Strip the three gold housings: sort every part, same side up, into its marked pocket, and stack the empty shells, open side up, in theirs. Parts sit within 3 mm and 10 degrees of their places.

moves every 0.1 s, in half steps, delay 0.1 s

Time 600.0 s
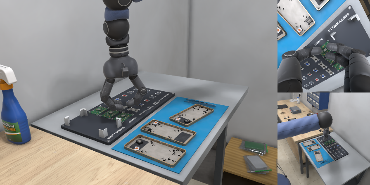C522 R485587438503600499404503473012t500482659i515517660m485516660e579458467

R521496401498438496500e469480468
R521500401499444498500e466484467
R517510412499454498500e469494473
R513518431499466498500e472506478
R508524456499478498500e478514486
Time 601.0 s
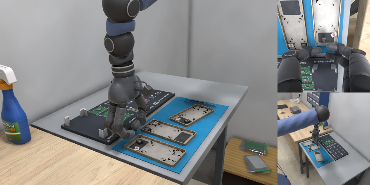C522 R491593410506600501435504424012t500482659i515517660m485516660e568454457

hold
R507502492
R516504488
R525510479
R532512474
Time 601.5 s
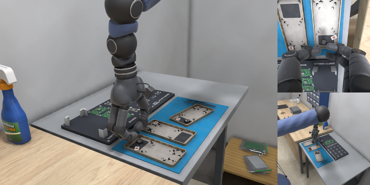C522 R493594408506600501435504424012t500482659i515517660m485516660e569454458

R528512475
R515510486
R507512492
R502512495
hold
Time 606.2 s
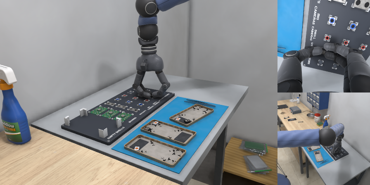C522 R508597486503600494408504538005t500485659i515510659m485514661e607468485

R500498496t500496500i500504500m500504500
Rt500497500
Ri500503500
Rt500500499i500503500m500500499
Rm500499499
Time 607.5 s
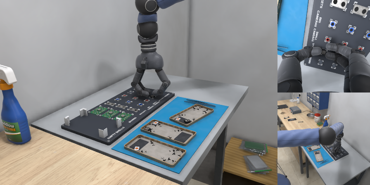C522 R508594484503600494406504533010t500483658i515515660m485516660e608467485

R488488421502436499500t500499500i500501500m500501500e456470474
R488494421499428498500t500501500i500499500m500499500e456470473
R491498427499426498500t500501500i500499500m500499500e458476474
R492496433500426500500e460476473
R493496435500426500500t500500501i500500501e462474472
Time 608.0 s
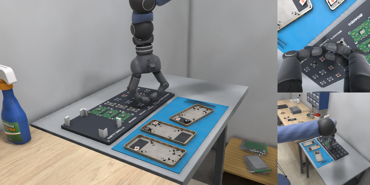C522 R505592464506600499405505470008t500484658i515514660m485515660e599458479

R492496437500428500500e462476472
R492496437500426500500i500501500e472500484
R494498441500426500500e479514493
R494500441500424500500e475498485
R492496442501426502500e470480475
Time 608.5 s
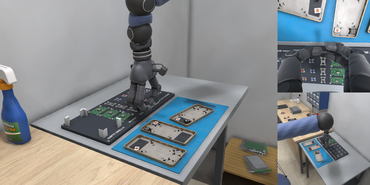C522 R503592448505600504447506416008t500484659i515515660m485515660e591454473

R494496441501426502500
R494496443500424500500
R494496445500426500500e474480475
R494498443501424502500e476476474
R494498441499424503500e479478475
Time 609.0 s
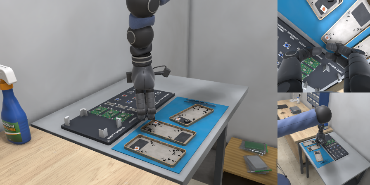C522 R501592433501600507515507401009t500484659i515515660m485515660e583447466

R494496441498426501500
R494496441498426501500
R492496442499426503500e480484476
R492498437499426503500e478482473
R492496433499426503500e478484473
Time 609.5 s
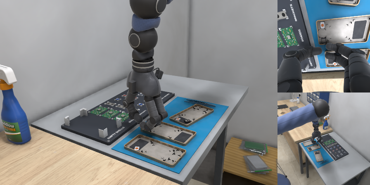C522 R499592418495600506575508435009t500484659i515515660m485515660e577440459

R493498430498428501500e476488474
R492496428498428501500e474488470
R490498425498430501500e471490467
R490498425498438501500e471494467
R494502441498456501500e475500476
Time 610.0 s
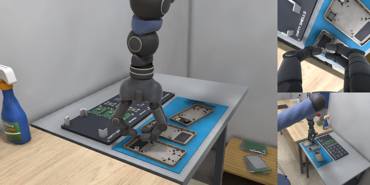C522 R496592398492600501600508496009t500484659i515515660m485515660e570435449

R496504460498474501500e484504485
R498502481
hold
hold
R501502506500500500500
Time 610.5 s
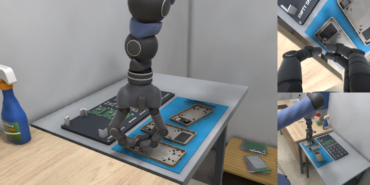C522 R495593392491600499599509512009t500484659i515515660m485515660e566435445

R498506514
R495512527e511532532
R497516535e517550549
R499516530e514540538
R499514516
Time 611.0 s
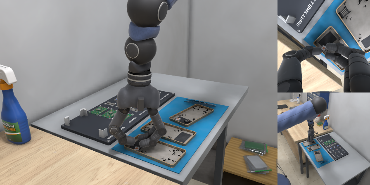C522 R494596398492600498599509512009t500484659i515515660m485515660e568440451

R498512505
R499508498
R501504497
hold
R501498497500498500500
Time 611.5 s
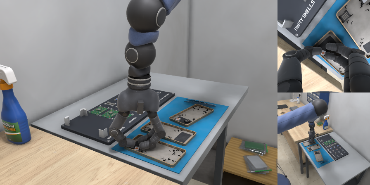C522 R494599400491600499599509512009t500484659i515515660m485515660e568444453

Rt500505499i500496500m500496500
Ri500495500
Rt500505500m500496500
Rt500499500i500495500m500501500
Rt500501499i500500499m500499499
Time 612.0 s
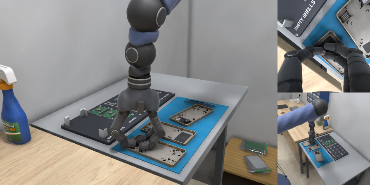C522 R494599400491600499599509513003t500487660i515510660m485514661e568444453

Rt500502497i500500499m500497498
Rt500503498i500500499
hold
hold
R499496498
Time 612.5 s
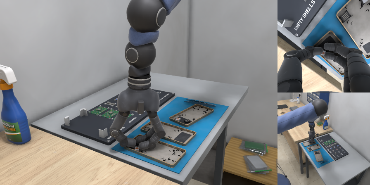C522 R494599400492600499599509513003t500486659i515509659m485514660e568444453

R500490500
R503478507500502500500
R505470520
R511472546500504500500
R515478573500506500500e557518557
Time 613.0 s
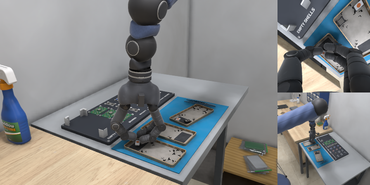C522 R495594404491600499599509512002t500486659i515509659m485514660e571441454

R521488590500510500500e566530568
R523496598500512500500e562520554
R522498596500512500500e564526554
R522498596502512499500e565542557
R523500598502512499500
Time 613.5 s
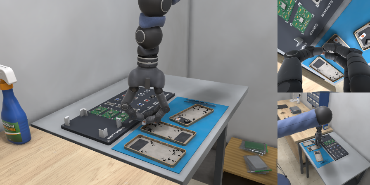C522 R501592429491600499600509502002t500487659i515509659m485514660e588445469

R523498598502514499500
R522496596502514499500e562540545
R522498596502514499500
R524500600502514499500
R522498596503514501500
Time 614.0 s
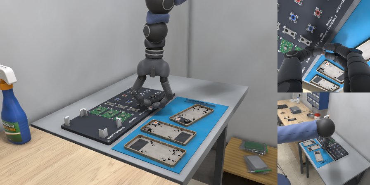C522 R507593457492600500599508490002t500487659i515509659m485514660e606454481

R521498594503514501500
R523496598500512500500e549538527
R523496598500512500500e546540527
R523500598502512499500
R518500587503508501500
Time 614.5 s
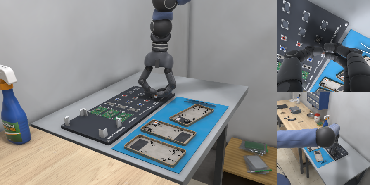C522 R514593484492600501597508478002t500487659i515509659m485514660e619460487

R516502574503506501500e521528512
R513504554e517534512
R509508531502504499500e509532509
R503504512e503522505
R500500500
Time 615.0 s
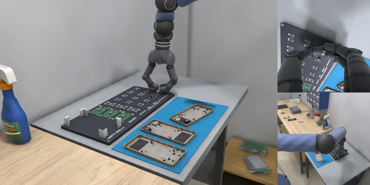C522 R517595500492600502596508473002t500487659i515509659m485514660e625466490

hold
hold
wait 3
Rt500502499m500496498
hold
hold
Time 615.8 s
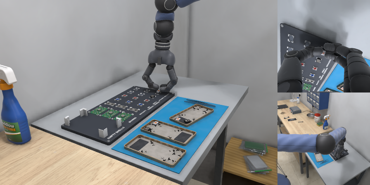C522 R517595500492600502596509473002t500487659i515509659m485514660e625467490

R496502500500506500500
R495506503500512500500
R496508502
R499508498
Rt500501500m500499500
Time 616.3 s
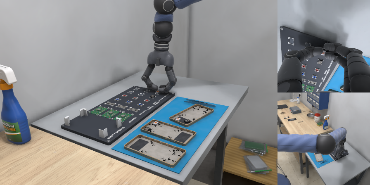C522 R516596501492600502594508468003t500486659i515509659m485514660e624468490

R501500497t500499500i500501500m500501500
Rt500498500i500503500m500503500
Rt500497500
hold
hold
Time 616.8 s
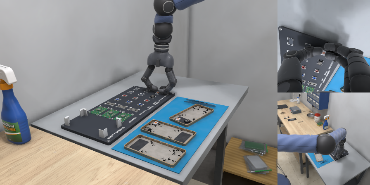C522 R516597501492600502594508468006t500485659i515511659m485515660e624469490

hold
R504486494500502500500m500502501
R508476489500508500500
R523464478500526500500i500502500m500499500
R537460466499546498500t500502500i500501501m500496500
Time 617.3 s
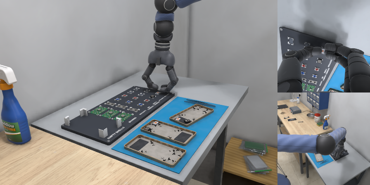C522 R518594500492600503593508463009t500483659i515512659m485517660e625468491

R548470457499558498500t500502499i500500501m500498499
R552486455496566497500t500502500m500497500e537506509
R550496456496570497500t500502499m500499499e533512508
R546498458496570497500t500499500m500501500e529518508
R545498460495570498500t500500501m500499500e530518508
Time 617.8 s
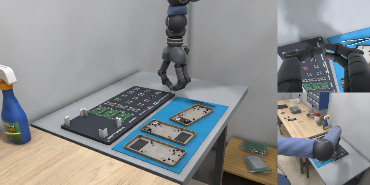C522 R531590489495600504557507418005t500486658i515512660m485513660e636467493

R545498460495572498500e532514507
R545496460496570500500t500501500
R545496460497570499500
R549498459496570500500e538514506
R550498456496570502500e536488500
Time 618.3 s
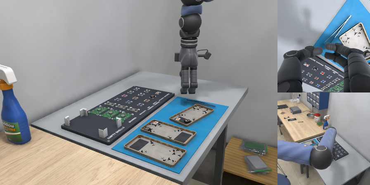C522 R543590479497600503494503400004t500486659i515512660m485513660e646471495

R552496455498564501500e536488500
R552496455498556501500e541500502
R541498465498540501500
R526498476497522499500
R510498488497508499500
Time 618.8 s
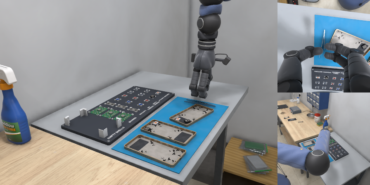C522 R556590469496600503448501415004t500486659i515512660m485513660e656470495

R502498495
hold
R501496497500500500500
hold
hold
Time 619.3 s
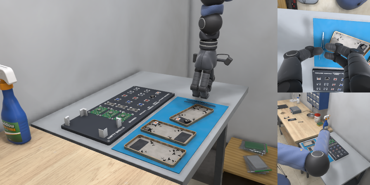C522 R556590468496600502446500416004t500486659i515512660m485513660e658470495

R506504495
R515510490
R523518487
R526522485
R519520489
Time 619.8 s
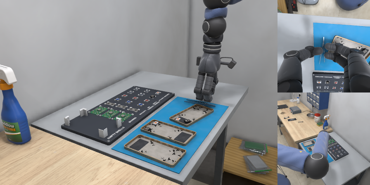C522 R560593466496600502446500416004t500486659i515512660m485513660e660472495

R510516493
R504516494
R502514495
R501506497
hold
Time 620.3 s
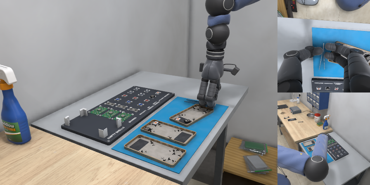C522 R562598465496600502446500416004t500486659i515512660m485513660e661476496

Rt500504500i500496500m500496500
Rt500505500i500495500m500495500
Ri500495500
Rt500499500i500500499m500500499
Rt500500499i500500499m500500499
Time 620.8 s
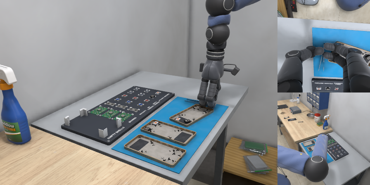C522 R562598465496600502446500416000t500489659i515509661m485510660e661476496

hold
Rt500502499i500499500m500498500
hold
hold
hold
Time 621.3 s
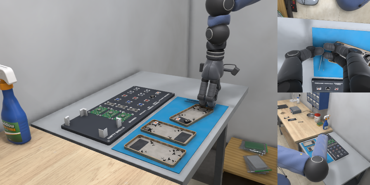C522 R562598465496600502446500416000t500489659i515509660m485510660e661476496

hold
R502498499
R503498501500496500500e506494499
R504498503500494500500e506496499
R504496505500492500500
R505496506500490500500
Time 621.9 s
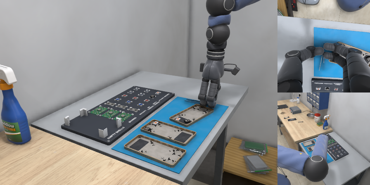C522 R563598466496600502449500414000t500489659i515509660m485510660e662475496

R505498506500490500500
R504498505500492500500
hold
R500496500502498499500t500501500m500499500
Rt500499500i500501500m500501500
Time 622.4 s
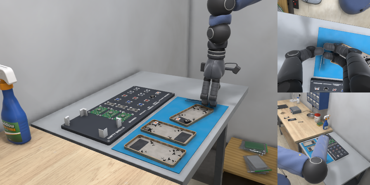C522 R564598468496600502454500411000t500489659i515509660m485510660e664475496

Rt500497500i500503500m500502500
R501498497m500503500
Ri500503500
hold
R500498496500504500500
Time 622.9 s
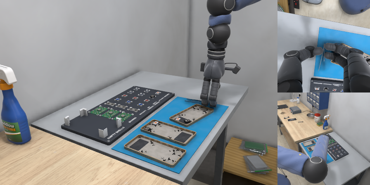C522 R564598468496600502455500411003t500486659i515512660m485512661e663475496

R500498496500508500500
R499498498m500500499
hold
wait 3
Rt500504500i500496500m500496500
R499498498t500505500i500495500m500495500
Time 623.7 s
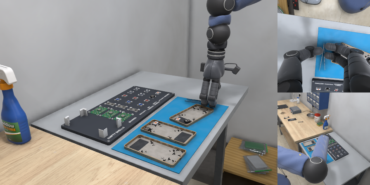C522 R564599468496600502452500412004t500486659i515513660m485512660e663475496

Rt500505500i500495500
Rt500500499i500500499m500500499
Rt500501498i500500499m500499499
hold
Rt500502499i500498500m500498500
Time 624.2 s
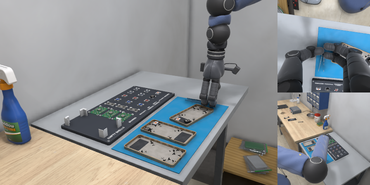C522 R564599468496600502452500412000t500489659i515509660m485510660e663475496

hold
Ri500498499
Rm500498499
R501496497t500503499
R501494497
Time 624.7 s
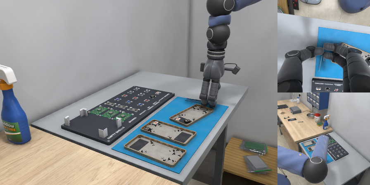C522 R564599468496600502452500412000t500489659i515509660m485510660e663475496

R498494496
R498494496
R501494497
R501492497
R501492497
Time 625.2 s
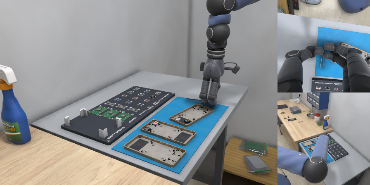C522 R564598468496600502452500412000t500489659i515509660m485510660e663475496

R501492497
R501490497
R498488496
R498486496
hold
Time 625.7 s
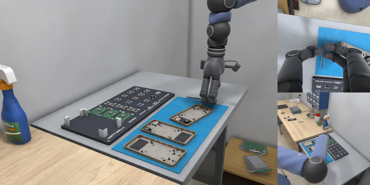C522 R564596468496600502452500412000t500489659i515509660m485510660e664474495

hold
hold
R500486496
R498472492499496498500t500502499
R492452479494484487500i500499500e463454493
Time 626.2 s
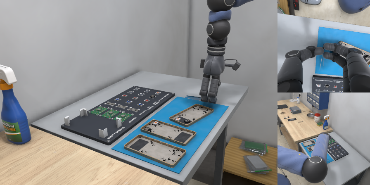C522 R564595468496600502452500412000t500489659i515509660m485510660e664473495

R487436464488470475500e414418484
R482436458488460466500e380414476
R480442454488456461500
R483460455492460460500m500499499
R485478456494464465500i500499499
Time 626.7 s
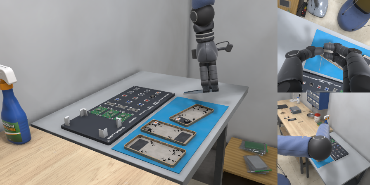C522 R561580460519598496478500402000t500489659i515509660m485510660e641456491

R486488453496466469500e365472456
R485492452499470471500t500501499e363460442
R484496448502470472500e360458430
R483502446502470472500e360466421
R485506452502476477500e379478425
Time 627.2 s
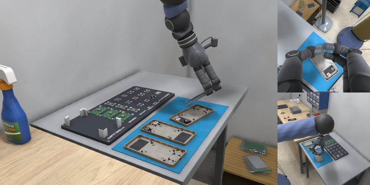C522 R557578448547588503509499400000t500489659i515509660m485510660e604446477

R489508463503484483500e411488441
R496508478503490492500e447494464
R499504489501496497500
hold
hold
